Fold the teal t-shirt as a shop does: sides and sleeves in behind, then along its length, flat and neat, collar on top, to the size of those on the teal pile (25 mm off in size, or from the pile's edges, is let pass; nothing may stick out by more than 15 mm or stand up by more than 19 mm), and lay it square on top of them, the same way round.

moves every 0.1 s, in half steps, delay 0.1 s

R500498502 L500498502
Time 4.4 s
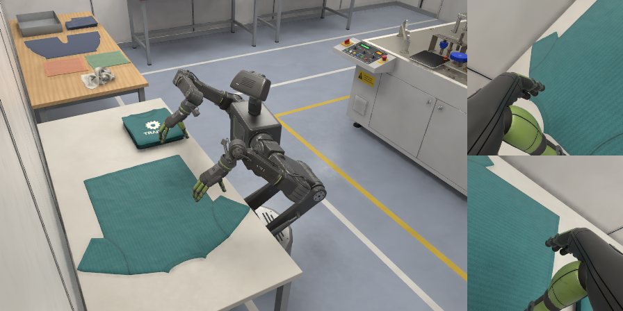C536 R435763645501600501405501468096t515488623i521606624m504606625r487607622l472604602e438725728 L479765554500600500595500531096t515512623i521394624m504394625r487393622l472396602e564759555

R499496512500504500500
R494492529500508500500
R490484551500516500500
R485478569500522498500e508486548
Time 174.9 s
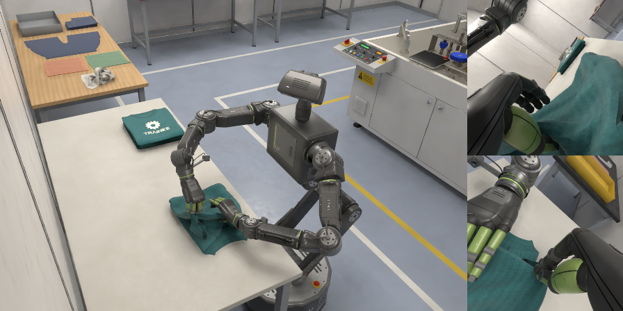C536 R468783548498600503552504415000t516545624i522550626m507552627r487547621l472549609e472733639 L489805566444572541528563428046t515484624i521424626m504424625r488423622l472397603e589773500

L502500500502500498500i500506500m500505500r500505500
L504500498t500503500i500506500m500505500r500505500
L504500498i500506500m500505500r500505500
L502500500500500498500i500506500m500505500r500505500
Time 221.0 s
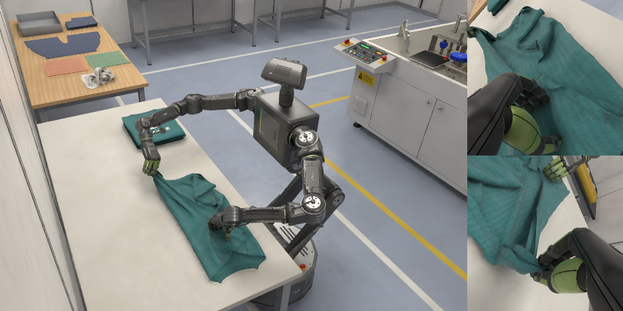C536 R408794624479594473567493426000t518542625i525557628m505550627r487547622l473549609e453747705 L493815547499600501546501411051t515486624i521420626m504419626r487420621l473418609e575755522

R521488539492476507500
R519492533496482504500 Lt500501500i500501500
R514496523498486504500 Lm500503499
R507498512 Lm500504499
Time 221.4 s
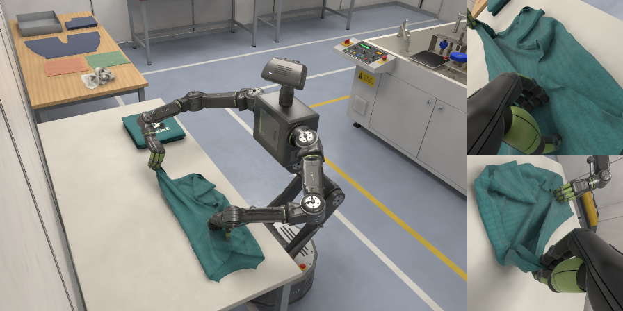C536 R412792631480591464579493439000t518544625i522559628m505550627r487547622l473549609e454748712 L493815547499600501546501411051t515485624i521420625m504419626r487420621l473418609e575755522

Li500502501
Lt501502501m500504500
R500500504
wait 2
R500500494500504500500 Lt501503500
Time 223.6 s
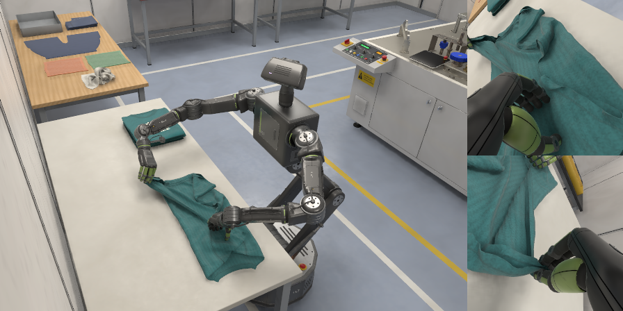C536 R405799614478592468558486420000t518544625i522558628m505550627r487547622l473549609e453752697 L493815547499600501546501411050t515486624i521421626m504421625r487420621l473418609e575755522

hold
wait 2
R507492508500496502500 Lm500498500
R511484513500492502500
R516478521500486504500 Li500501499
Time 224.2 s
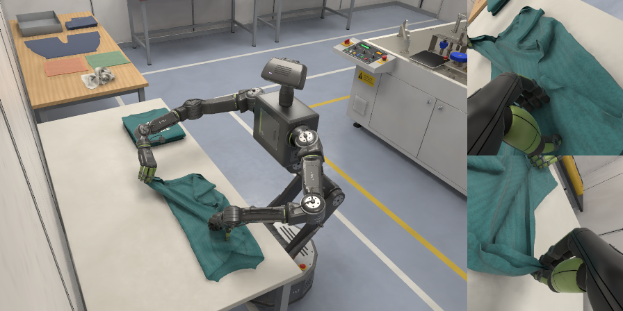C536 R405799615478592468559486421000t518544625i522558628m505550627r487547622l473549609e453751698 L493815547499600501546501411050t515485625i521421626m504421625r487420621l473418609e575755522

R522476526500482506500
R526478530500480506500
R528484530500478506500 Lt502504499
R532490530500476506500
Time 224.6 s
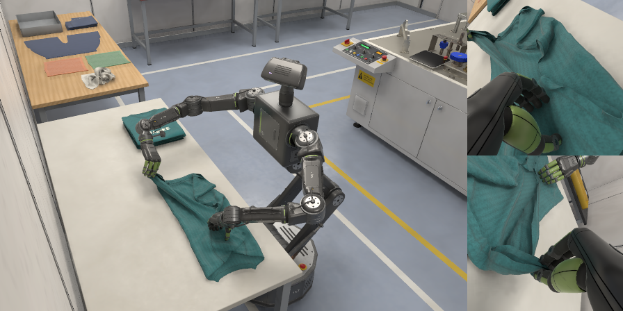C536 R409795620479591465569489428000t518544625i522558628m505550627r487547622l473549609e453750704 L493815547499600500546501411050t515485625i521421625m504421625r487420621l473418609e575755522

R534496527502474504500 Lm501499500
R534502525504474504500
R536506525504474506500 Lt501504501i499501501
R538508525502474506500 Lm500498501
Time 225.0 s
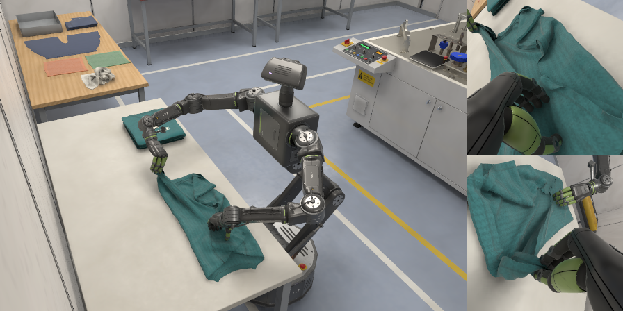C536 R416794626482591462582492443000t518544625i522558628m505550627r487547622l473549609e453749709 L493815547499600500546501411050t515486624i521421625m504421625r487420621l473418609e575755522

R538508523502474504500
R535512517504472504500
R533516514506472504500
R533520508506474502500
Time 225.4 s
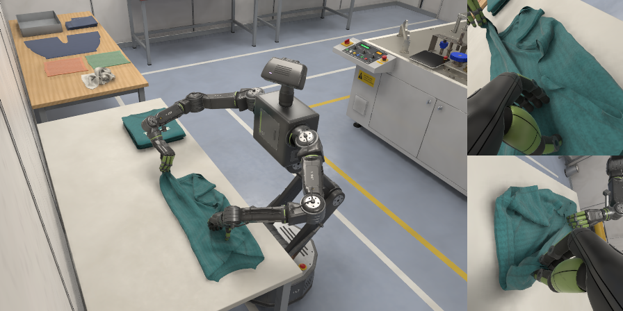C536 R424796631486591461592497460000t518544625i522558628m505550627r487547622l473549609e454750713 L493815547499600500546501411051t515486624i520421626m504420625r487420621l473418609e575755522

R533524506506476502500
R528530504508474501500 Li501500500
R524532502508474499500 Lt501503501m499499501
R520534498506482498500
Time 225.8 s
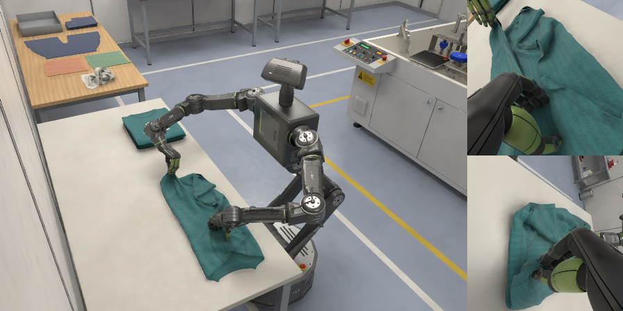C536 R431802632492593463598500479000t518544625i522558628m505550627r487547622l473549609e454751710 L493815547499600501546501411051t515486624i521421626m504420625r487420621l473418609e575755522

R516536499506490496500 Lt501503500i500500499
R512530499504494494500
R508520497502498494500
R504510498 L504504500
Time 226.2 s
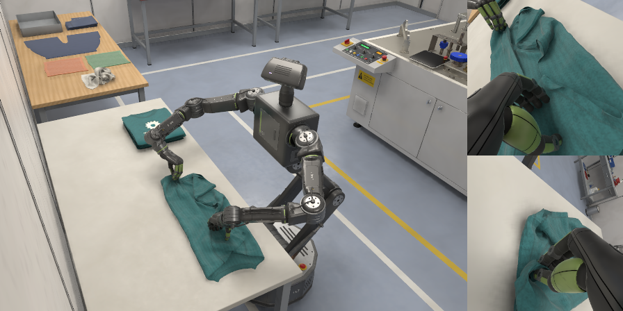C536 R434810632499594466599497489000t518544625i522558628m505550627r487547622l473549609e454755706 L493815547499600500546501411050t515486624i521421625m504421626r487420621l473418609e575755522

hold
Lm500498500
hold
L504506498i500501501
R502500502
R502504502502500500500
R500506502 Lm500499500
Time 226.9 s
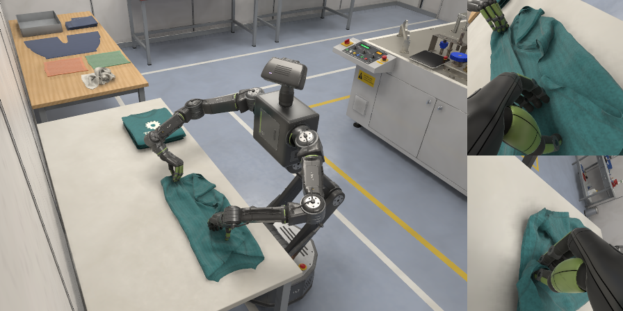C536 R435811632500594467599496489000t518544625i522558628m505550627r487547622l473549609e454755705 L493815547499600500546501411050t515486624i521420626m504420625r487420621l473418609e575755522

R500506502
R498506504
R497504508
R495502512498498500500
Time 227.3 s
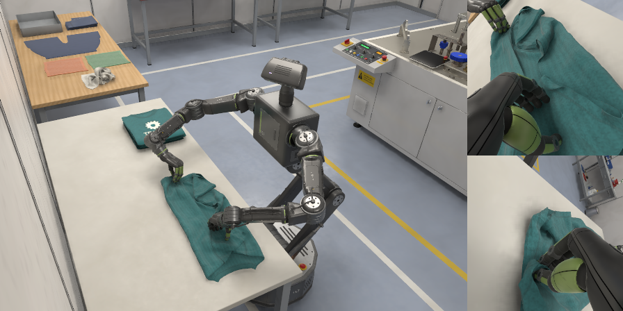C536 R435813633500595467599496489000t518544625i522558628m505550627r487547622l473549609e454756705 L493815547499600501546501411050t515486624i521421626m504420625r487420621l473418609e575755522

R493502517496500498500 Lt500503501
R492502521496500498500
R490502523496500498500
R488502523494500496500 Li500501499
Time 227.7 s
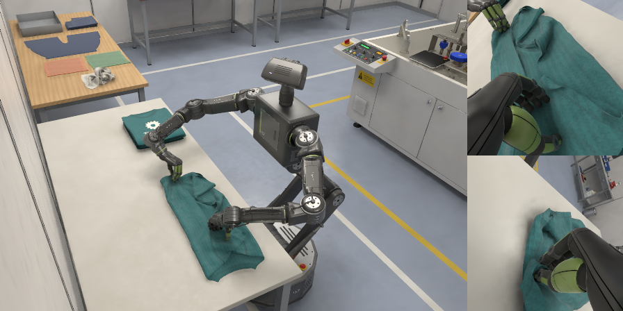C536 R433813635501594465599495490000t518544625i522558628m505550627r487547622l473549609e455756706 L493815547499600501546501411050t515485625i521420626m504420625r487420621l473418609e575755522

R488502523494500496500 Lt501504500
R490502523496500498500
R492502521496500498500 Lm501500501
R491502519496500498500 L504504500
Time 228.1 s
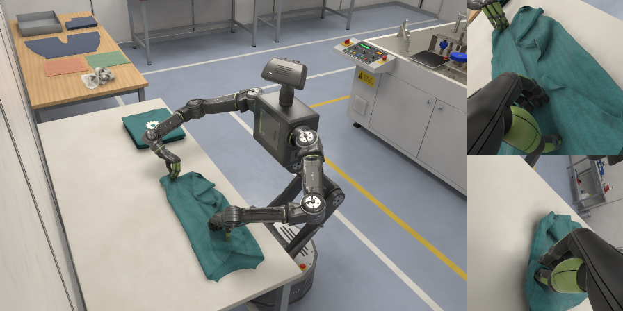C536 R431813639504592461599492490000t518544625i522558628m505550627r487547622l473549609e455757708 L493815547499600500546501411050t515485625i521420625m504420625r487420621l473418609e575755522

R491502519496500498500 Lt501505500
R492500521496500496500 L504506498i500502500
R492500521496500496500 Lt501504499m499501500
R491502517496502498500
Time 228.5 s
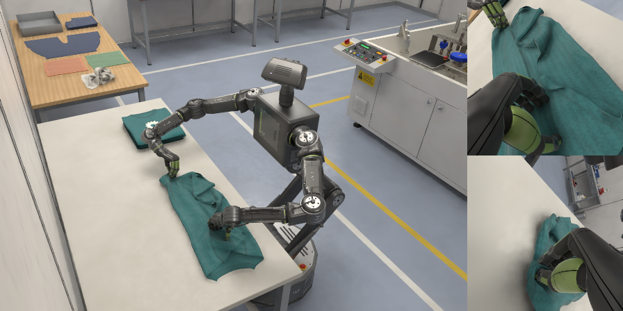C536 R429813642506590457599489491000t518544625i522559628m505550627r487547622l473549609e455757710 L493815547499600501546501411050t515486625i521420625m505420626r487420621l473418609e575755522

Li500501501
R499500508
Lt501504501
hold
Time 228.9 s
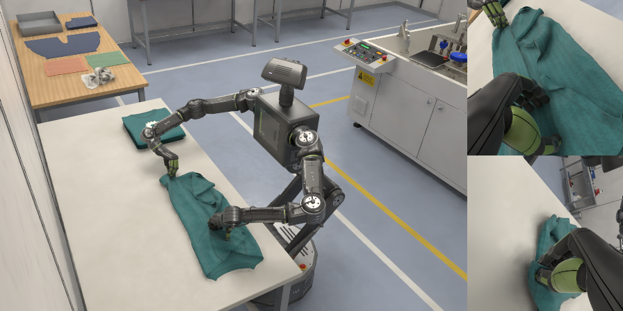C536 R428813643506589455599488490000t518544625i522559628m505550627r487547622l473549609e456758710 L493815547499600501546501411051t515486624i521421626m504420626r487420621l473418609e575755522

hold
Li501501500m500501500
Lm500502500
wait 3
Li500501499
hold
Li500500499
Lt501503501
Li499500500
Lm499502499
hold
hold
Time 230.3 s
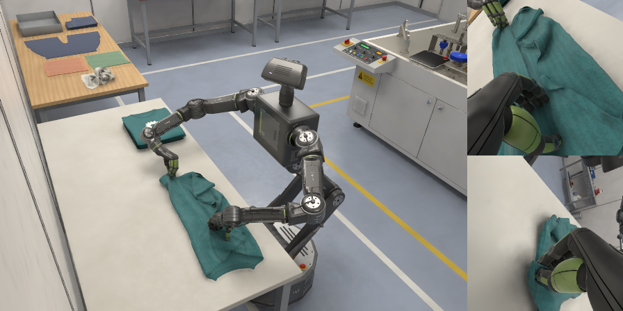C536 R428813643506589455599488490000t518544625i522559628m505550627r487547622l473549609e456758710 L493815547499600501546501411050t515485625i521420625m503421625r487420621l473418609e575755522

Lt501504500i500501501m500501500
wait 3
Lt501504500
Lm501501501
Li501501500
R500498502500500500500
Lt501504500
Li500501499
R500500504 Lm500500499
hold
Rt499519492i498482493m499494496r500502500l499502500 Lt501504500
R498498506502500500500t498506496i499493497m499502497r500508500l499507501
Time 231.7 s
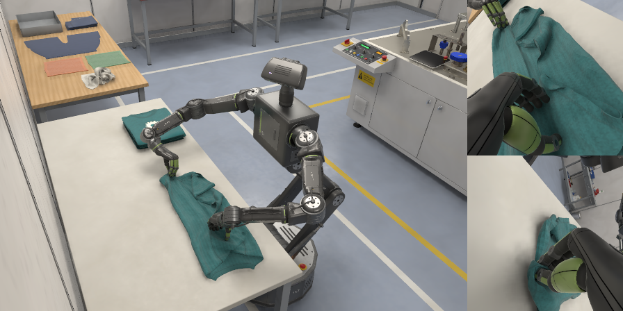C536 R428813643507589454599488491000t518544625i522559628m505550627r487547622l473549609e456758710 L493815547499600501546501411050t515486624i521421625m504421625r487420621l473418609e575755522

R499498508504500500500t497492499i499501497m499511498r500511500l499513501 Lm500500501
Rt497486500i500506499m500512499r500513500l500513500
Rt497485501i500505498m500512501r501509500
R500496500t499491501m500506501r500506500l501506499 Li499501501
